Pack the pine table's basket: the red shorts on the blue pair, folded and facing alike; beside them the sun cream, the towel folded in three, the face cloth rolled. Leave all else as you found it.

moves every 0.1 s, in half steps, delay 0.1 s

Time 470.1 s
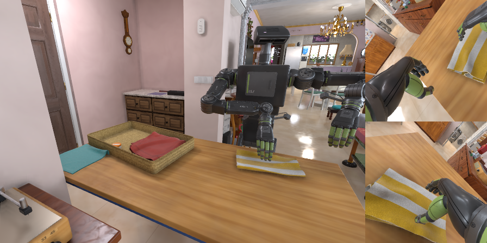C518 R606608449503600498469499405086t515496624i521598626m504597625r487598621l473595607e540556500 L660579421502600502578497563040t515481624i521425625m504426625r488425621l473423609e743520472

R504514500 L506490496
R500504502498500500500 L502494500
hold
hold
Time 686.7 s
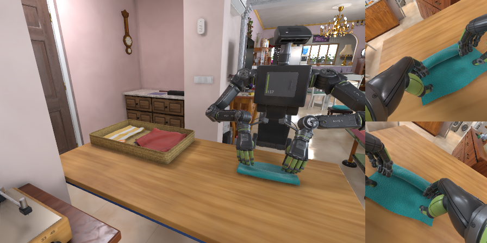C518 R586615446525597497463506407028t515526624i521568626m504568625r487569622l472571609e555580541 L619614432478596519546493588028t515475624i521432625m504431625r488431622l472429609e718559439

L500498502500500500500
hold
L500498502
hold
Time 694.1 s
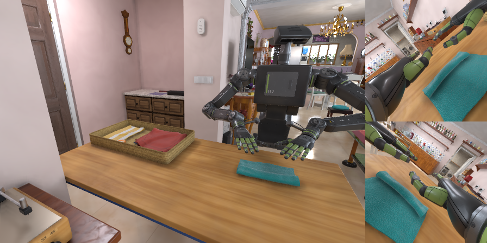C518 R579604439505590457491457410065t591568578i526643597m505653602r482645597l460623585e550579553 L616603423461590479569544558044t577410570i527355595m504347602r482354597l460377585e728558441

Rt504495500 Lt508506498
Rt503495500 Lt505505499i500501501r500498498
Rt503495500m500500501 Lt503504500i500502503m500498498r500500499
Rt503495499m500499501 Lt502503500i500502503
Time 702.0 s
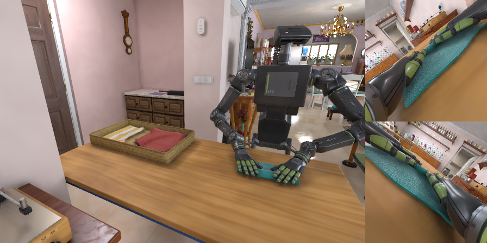C518 R584634442508588454492454411030t557604574i526643597m505653602r482645598l460623585e565591559 L616634428458589481568545558028t556396574i527357596m504351607r482355597l460377585e725577454

R510494520 L510494520m500498497r500498498
L506496512
R502498504 Lm500498497
Lr500498498
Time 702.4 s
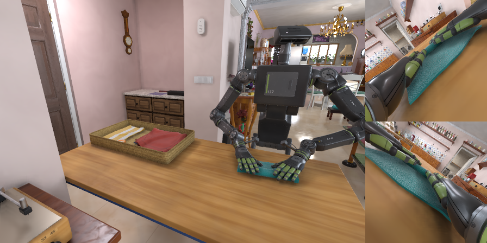C518 R586634445508588454492454412030t557604574i526643597m505653602r482645598l460623585e565591562 L617633432458589480568545558028t556396574i527357596m504352608r482353596l460377585e727578455

L500498502m500498497
R500496502
Lm500498498r499498498
hold
L500498504
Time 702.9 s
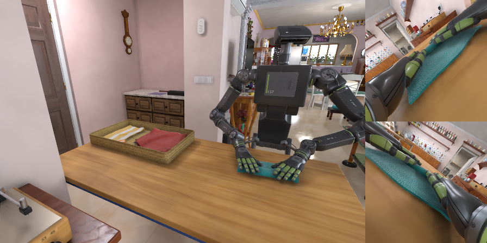C518 R586634445508588454492454411030t557604574i526643597m505653602r482645598l460623585e565591562 L617633432458589481568545558027t556396574i527357596m504352609r482353595l460377585e727578455

Lm500498498r500501502
Lm500498498r501502503
Lm500498498r501501502
Lm500498498r500499498
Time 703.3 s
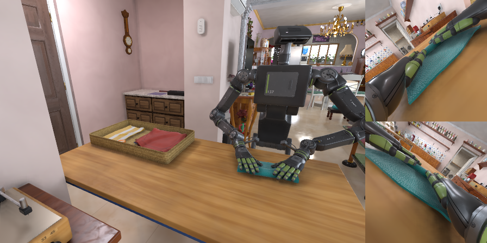C518 R586634445508588454492454411030t557604574i526643597m505653602r482645598l460623585e565591562 L617633432458589481568545558028t556396574i527357596m504350606r482353595l460377585e727578455

R502498504 L504498504498500500500m500498498
R506498510 L506496510m500498498e504496498
R508496516 L508496514m500498497r500498497
R508496518 L510496514r500498497
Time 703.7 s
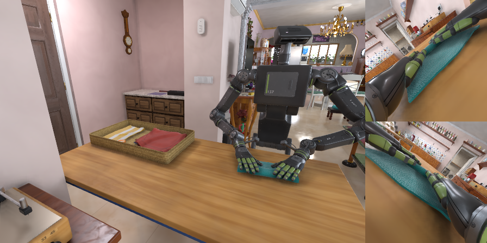C518 R586633446508588454492454412030t557604574i526643597m505653602r482645598l460623585e565591563 L618633433458589480568545558030t556396574i527357596m504348604r482354597l460377585e727577455

R508494516 L510498516m500498497
R510496516 L510496514498500502500m500500499r500498497
R508496518502500500500 L510496514r500498498
R508494520 L510496518
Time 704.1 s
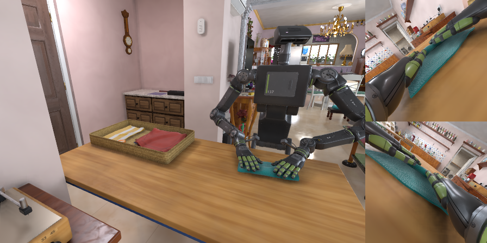C518 R588633449508588454492454412030t557604574i526643597m505653602r482645598l460623585e566591566 L620632436458588479568546558030t556396574i527357596m504346601r483355598l460377585e730578457

R510494520 L510494520m500500501
R510494520 L510494520m500501501r500498498
R510496520 L510494520m500500501r500499499
R510496520 L512496520r500499499
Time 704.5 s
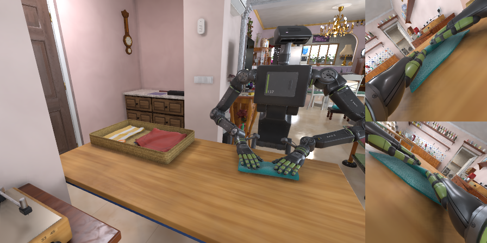C518 R590632453508589454492455411030t557604574i526643597m505653602r482645598l460623585e567591570 L622631439457588479567546558030t556396574i527357596m504347602r482353595l460377585e732578458

R508496516 L508496516m500499499r500498498
L504496508m500499498
Lr500500499
Lm500501500r500502502
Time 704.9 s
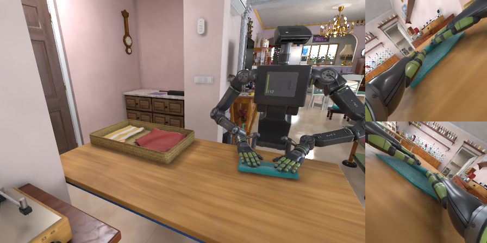C518 R591632456508589454492455411030t557604574i526643597m505653602r482645598l460623585e568591573 L624631442457588479567546558030t556396574i527357596m504346602r482352593l460377585e734578460

Lm500501501r500503504
R500498502 Lr500503504
Lm500501501
R502494506 Lm500500501
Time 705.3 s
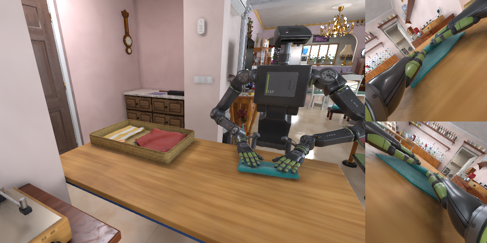C518 R591632456508589454492455411030t557604574i526643597m505653602r482645598l460623585e568591572 L624631442457588479567546558030t556396574i527357596m504347602r482354596l460377585e734578460

R504484522502500500500
R502478524
R492486496 Lm500500499
R482498466 Lm500499498
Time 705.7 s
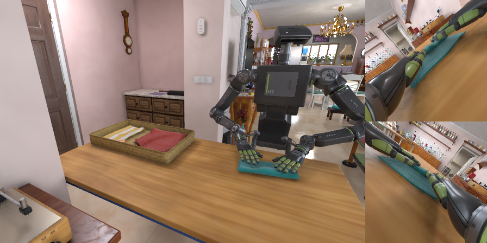C518 R591629459508589455492456411030t557604574i526643597m505653602r482645598l460623585e567590575 L624631442457588479567546558030t556396574i527357596m504347602r482355598l460377585e734578460

R478502452 Lm500499499
R478502450
R478500452 Lm500501501
R480502458 Lm500499499
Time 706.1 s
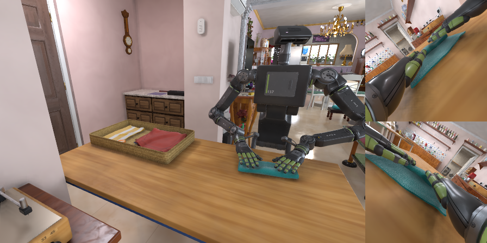C518 R587630450508589455492456411030t557604574i526643597m505653602r482645598l460623585e564590566 L624631442457588479567546558031t556396574i527357596m504345601r482355598l460377585e734578460

R488512474 Lm500499499
R494520488 Lm500501500
R498522494 Lm500499499
R500518498 Lm500499499
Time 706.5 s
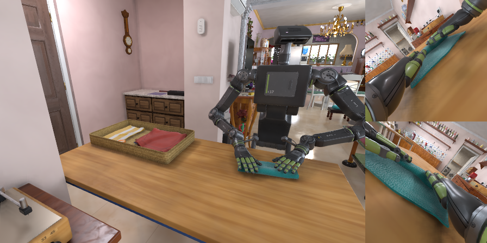C518 R584632444508589455492456411030t557604574i526643597m505653602r482645598l460623585e563590560 L624631442457588479567546558031t556396574i527357596m504345601r482355598l460377585e734578460

R504508508 Lm500501501
R508498518 Lm500500499
R508496522 Lm500499499
R508496520 Lm500501501
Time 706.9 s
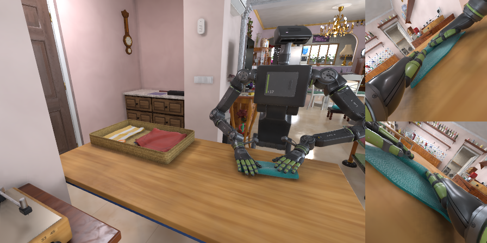C518 R585635445508589455492456411030t557604574i526643597m505653602r482645598l460623585e565591561 L624631442457588479567546558030t556396574i527357596m504346601r482355598l460377585e734578460

R506496512
Lm500501501
Lm500501500
Lm500500499
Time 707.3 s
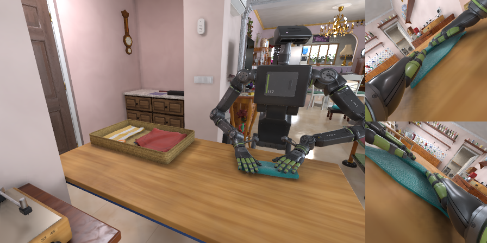C518 R586634447508589455492456411030t557604574i526643597m505653602r482645598l460623585e565591564 L624631442457588479567546558030t556396574i527357596m504346602r482355598l460377585e734578460

R504496508
R506496516 Lm500501501
R508496518 Lm500501502
R508496518
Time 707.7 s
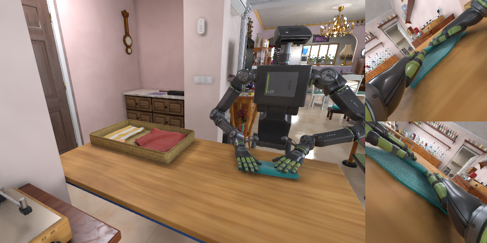C518 R586634449508589455492456411030t557604574i526643597m505653602r482645598l460623585e566591565 L624631442457588479567546558030t556396574i527357596m504347602r482355598l460377585e734578460

R508496516
R508496516 Lm500499499
R508494518
R508494518
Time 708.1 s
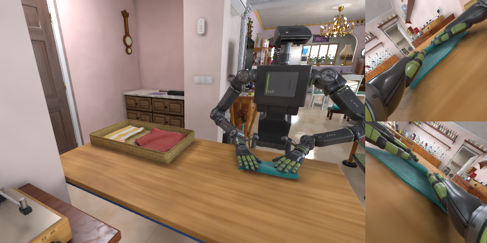C518 R588634452508589455492456411030t557604574i526643597m505653602r482645598l460623585e567591568 L624631442457588479567546558030t556396574i527357596m504347603r482355598l460377585e734578460

R508496518
R508496518
R508496518
R508496516
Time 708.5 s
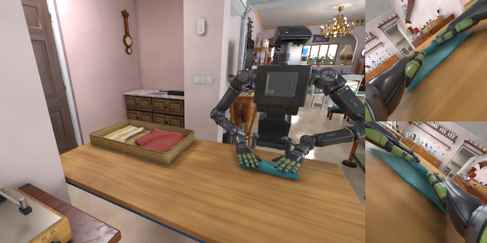C518 R590633456508589455492456411030t557604574i526643597m505653602r482645598l460623585e568591572 L624631442457588479567546558030t556396574i527357596m504347602r482355598l460377585e734578460

R506496512
hold
hold
hold
R506494508502502498500
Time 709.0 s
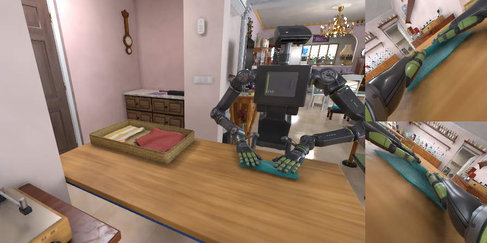C518 R590632458508589455492456411030t557604574i526643597m505653602r482645597l460623585e568591574 L624631442457588479567546558030t556396574i527357596m504347602r482355598l460377585e734578460

R510490516 L500498502502500498500
R514488520
R512492518 L500498502502500498500
R508502510 L500500502502500498500
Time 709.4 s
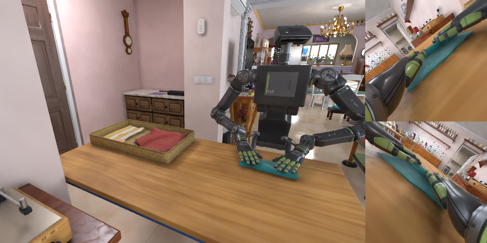C518 R592631460508589456491457410030t557604574i526643597m505653602r482645598l460623585e569591576 L624631442458589480568545558030t556396574i527357596m504347602r482355598l460377585e734578459

R502514504 L500502500
R496512492 L496502492
R492504484 L492502486
R492502480 L490502482
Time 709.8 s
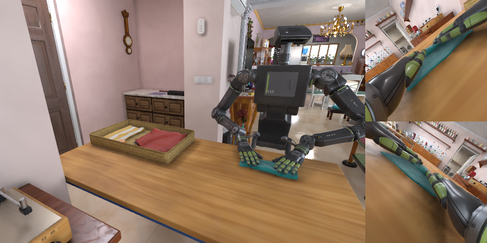C518 R593633461508589456491457410030t557604574i526643597m505653602r482645597l460623585e570592577 L623632442459589481568544558030t556396574i527357596m504347602r482355598l460377585e733578459

R492502480 L488502482
R492500480 L490500480
R492502482 L490500480
R492502482 L490502482
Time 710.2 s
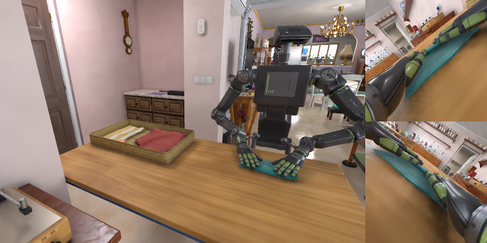C518 R591634456508589456491457410030t557604574i526643597m505653602r482645597l460623585e569592573 L621632438459589481568544558030t556396574i527357596m504347602r482355598l460377585e730578457

R490502482 L490502482
R488500480 L490502480
R490502480 L488500480
R490500480 L488500480
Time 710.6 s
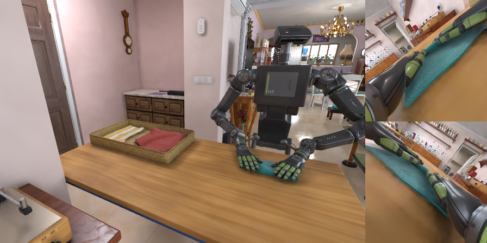C518 R588634452508589456491457410030t557604574i526643597m505653602r482645597l460623585e568592568 L618633433459589481568544558030t556396574i527357596m504347602r482355598l460377585e728578456

R490500480 L488500480
R490500478 L490500480e484494488
R490502478 L490500480
R490502480 L490502480
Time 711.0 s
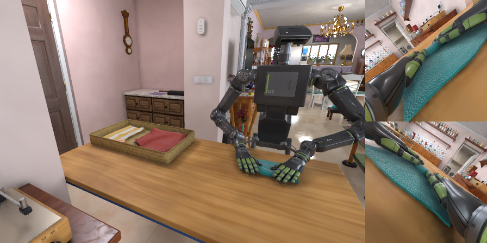C518 R586635447508589456491457410030t557604574i526643597m505653602r482645597l460623585e567592563 L616634428459589481568544558030t556396574i527357596m504347602r482355598l460377585e725577454

R492500482 L490502482
R496498490 L494498490
hold
R500498502
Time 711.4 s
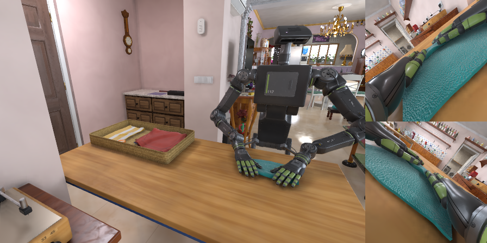C518 R584636443508589456491457410030t557604574i526643597m505653602r482645597l460623585e566591560 L613635424459589481568544558030t556396574i527357596m504347602r482355598l460377585e722577453

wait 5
L500498502
hold
hold
hold
R500486502498498502500 L502488502
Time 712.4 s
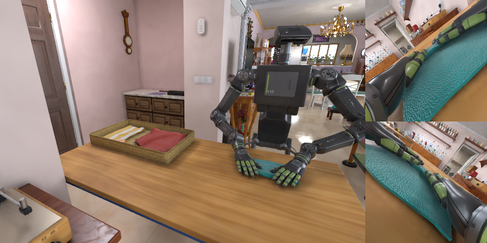C518 R584636443508589456491457410030t557604574i526643597m505653602r482645597l460623585e566591560 L613634425459589481568544558030t556396574i527357596m504347602r482355598l460377585e722577453

R500474502 L504478504
R498468502 L506472504
R498472504 L506474506
R502482508 L506484508
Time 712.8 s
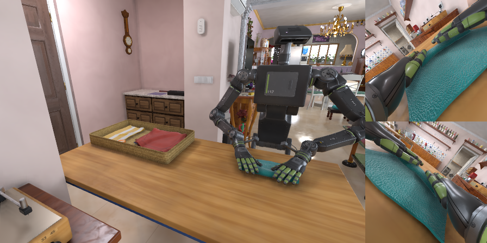C518 R584631443508589455492456411030t557604574i526643597m505653602r482645598l460623585e564590560 L614631425459589481568544558030t556396574i527357596m504347602r482355598l460377585e723575452

hold
hold
R502498502
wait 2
R504498510 L504496508
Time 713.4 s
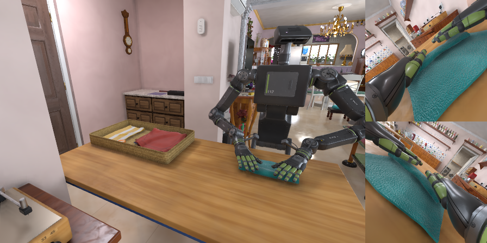C518 R584629444508589455492456411030t557604574i526643597m505653602r482645598l460623585e563590561 L615629426459589481568544558030t556396574i527357596m504347602r482355598l460377585e724574451

R510496522 L510494516
R514496530 L514494522
R514494530 L514494522
R512494530 L512496522
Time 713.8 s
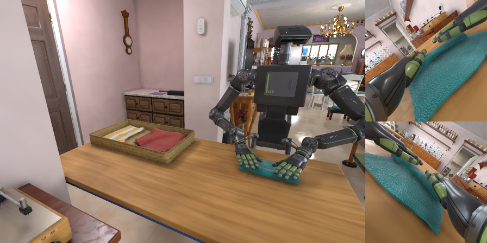C518 R586629448508589455492456411030t557604574i526643597m505653602r482645598l460623585e564590565 L616629429459589481568544558030t556396574i527357596m504347602r482355598l460377585e726575452

R512496530 L510496522
R510504522 L508502516
R506512510 L504510508
R502518502 L502516502
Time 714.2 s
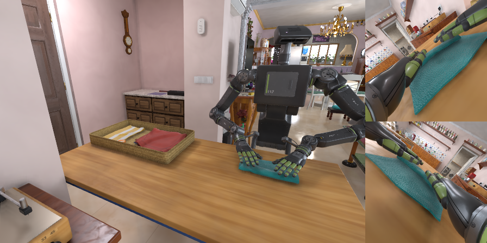C518 R588629454508589455492456411030t557604574i526643597m505653602r482645598l460623585e566590570 L619628433459589481568544558030t556396574i527357596m504347602r482355598l460377585e729575454

R500516500 L500516500
R496512494 L498512496
R492506484 L494506490
R490500478 L492500486
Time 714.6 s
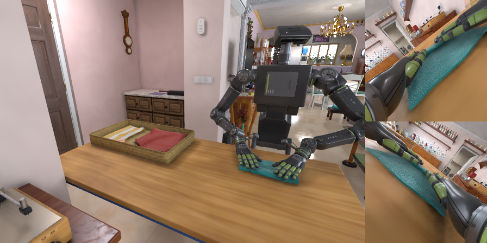C518 R588633453508589455492456411030t557604574i526643597m505653602r482645598l460623585e567591570 L619632432459589481568544558030t556396574i527357596m504347602r482355598l460377585e728577456

R490500478 L492500484
R490500478 L490500486
R490502478 L490500486
R490502478 L492500484e488494490
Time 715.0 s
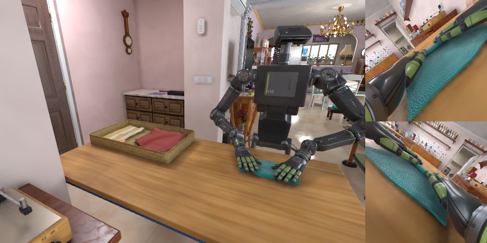C518 R586633448508589455492456411030t557604574i526643597m505653602r482645598l460623585e566591565 L616633429459589481568544558030t556396574i527357596m504347602r482355598l460377585e726577455

R490500478 L494500484
R490500478 L492500486
R490500478 L492500484
R490500478 L490498484
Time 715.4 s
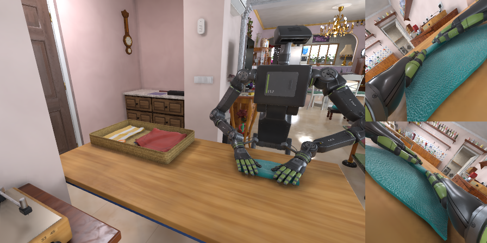C518 R583634443508589455492456411030t557604574i526643597m505653602r482645598l460623585e565591560 L614633425459589481568544558030t556396574i527357596m504347602r482355598l460377585e723576453

R488500476500502500500 L490500486
R488502478 L492500486
R490500478 L494500484
R490500478 L492500484
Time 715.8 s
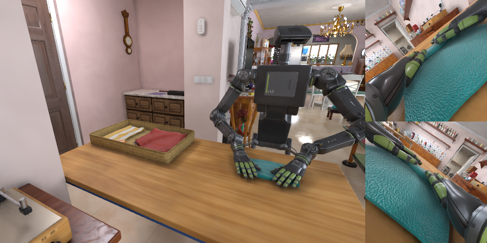C518 R581635437508589456491456411030t557604574i526643597m505653602r482645598l460623585e564590554 L612634422459589481568544558030t556396574i527357596m504347602r482355598l460377585e721576452

R490500478 L490500486
R492490486 L494490490
R498476496 L500476496
R500466502 L502466500
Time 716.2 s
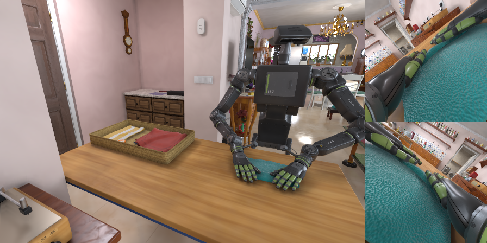C518 R579635433508589455491456411030t557604574i526643597m505653602r482645598l460623585e563589550 L610634418459589481568544558030t556396574i527357596m504347602r482355598l460377585e718576451

R502464502 L500466504
R500466502 L500466502e504478482
R500466500 L500468500e504476482
R502476500 L500476500
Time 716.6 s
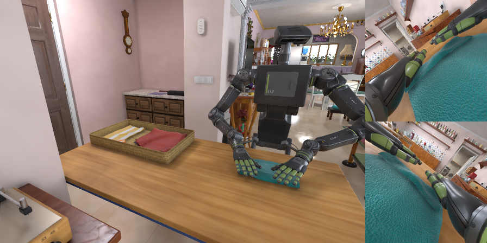C518 R579628433508589455491456411030t557604574i526643597m505653602r482645598l460623585e560587550 L610627418459589481568544558030t556396574i527357596m504347602r482355598l460377585e720572448

R502488502
hold
hold
R504502518 L510504512
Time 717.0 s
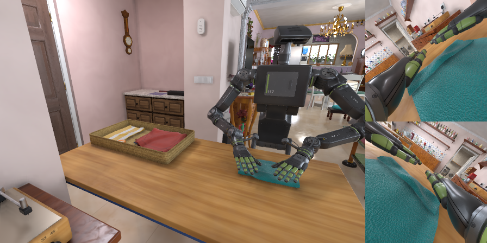C518 R579625433508589455491456411030t557604574i526643597m505653602r482645598l460623585e559586550 L610624418459589481568544558030t556396574i527357596m504347602r482355598l460377585e720570446

R508508534 L518510520
R510512542 L522512524
R510512540 L520512524
R510512540500498498500 L520512522
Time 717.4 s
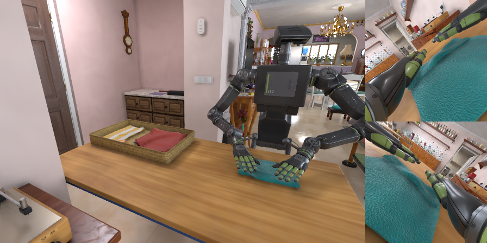C518 R580627439507589455491456411030t557604574i526643597m505653602r482645598l460623585e560588556 L613626421459589481568544558030t556396574i527357596m504347602r482355598l460377585e723572449

R508512536 L518512520
R504516522 L512516514
R504520508 L506520506
R502522502 L502522500
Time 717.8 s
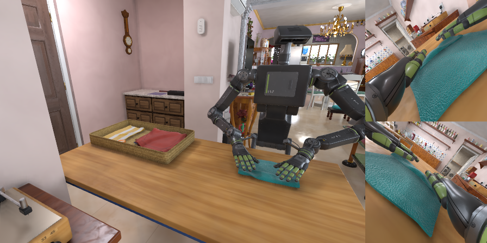C518 R581630445509589455491456411030t557604574i526643597m505653602r482645598l460623585e561588562 L617629425459589481568544558030t556396574i527357596m504347602r482355598l460377585e726574452

R500520500 L500518500
R498512494 L498510498
R496504490 L496502496
R494500486 L496498492
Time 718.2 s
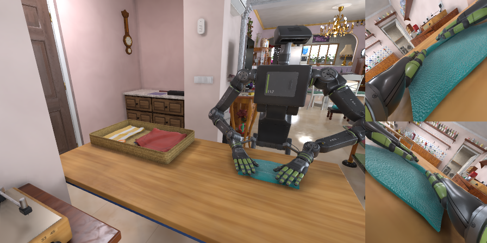C518 R581634445509589456492456411030t557604574i526643597m505653602r482645597l460623585e563590562 L617633425459589481568544558030t556396574i527357596m504347602r482355598l460377585e725576454

R494498486 L496498492
R492498484 L494498492
R494500486 L496500494
R494500486 L496500494
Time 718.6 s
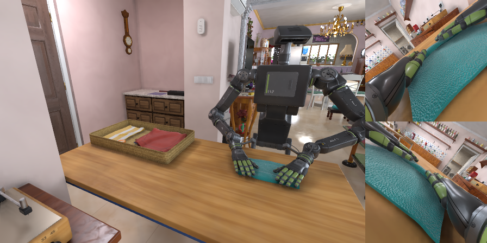C518 R580635441509589455492456411030t557604574i526643597m505653602r482645598l460623585e562589558 L616633423459589481568544558030t556396574i527357596m504347602r482355598l460377585e724576453

R494498486 L496498494e494494492
R492498488 L496498492
R492496488e492492484 L498496492
R496486492e488490490 L498484496
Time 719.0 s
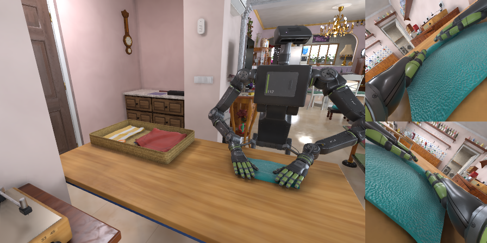C518 R578635438509589456492456411030t557604574i526643597m505653602r482645598l460623585e562588555 L615634421459589481568544558030t556396574i527357596m504347602r482355598l460377585e723575452

R500472498e486490496 L498472500
R502464502 L500466502
R500462500 L500462500502500500500
R498458490504504498500 L496460490506494500500
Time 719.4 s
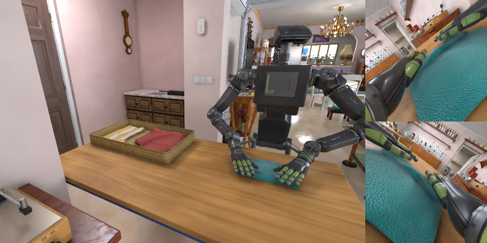C518 R578630437509589455492456411030t557604574i526643597m505653602r482645598l460623585e559586554 L614629420459589481568544558030t556396574i527357596m504347602r482355598l460377585e723573450

R496454478506508494500 L488454480508488500500
R496452472508510494500 L484452476510486500500
R494452472508512494500 L484452476512486500500e478468472
R494450474508512492500 L484452478512486500500
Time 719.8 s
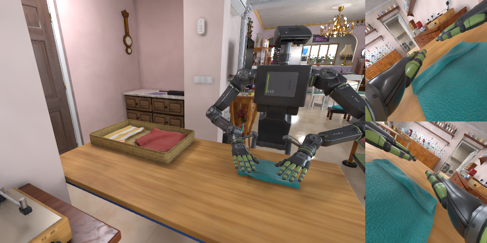C518 R577621433509591459486460409030t557604574i526643597m505653602r482645598l460623585e557584549 L612620417460590483564540566030t556396574i527357596m504347602r482355598l460377585e721568445

R494450474508510492500 L486452478510486500500
R494450474506510494500 L486452478510486500500
R494452472506510494500 L486452476512486500500
R496452472508510494500 L484452476512486498500
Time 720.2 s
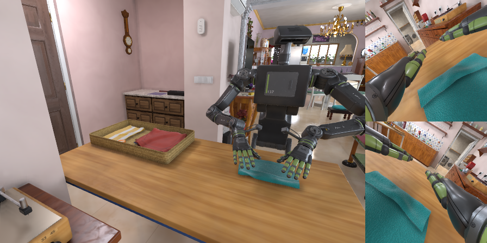C518 R575611427511592463476466409030t557604574i526643597m505653602r482645598l460623585e556581541 L609610412462592487556534575030t556396574i527357596m504347602r482355598l460377585e717562441

R494450472508510494500 L484452476510486498500e472468480
R494450474508510494500 L486452476510486500500
R494456476508510494500 L488456478510486500500
R498472486504506496500 L492472488506492500500
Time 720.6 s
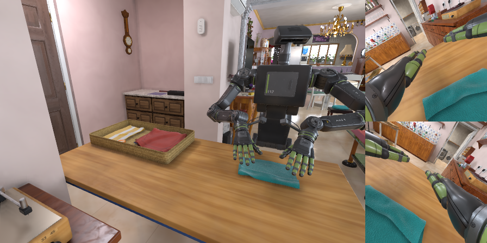C518 R574601421513594468468473409030t557604574i526643597m505653602r482645598l460623585e556578532 L605601406464593491548527584030t556396574i527357596m504347602r482355598l460377585e711556437

hold
hold
hold
Rt502499500
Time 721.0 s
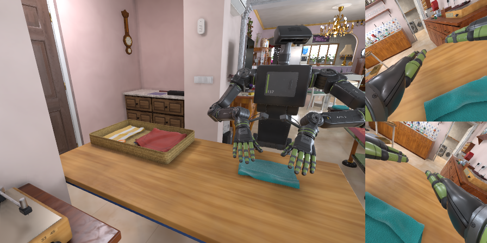C518 R573598419514594469465476410030t557604574i526643597m505653602r482645598l460623585e556576529 L604597404464593493545524586030t556396574i527357596m504347602r482355598l460377585e710554436

Rt509492505i499496506m500498503
Rt521467520i498487513m500489510r501494506l501499502
Rt512438538i496472522m499477516r502484514l504495506
Rt480415544i496473519m499464519r504477518l508489512
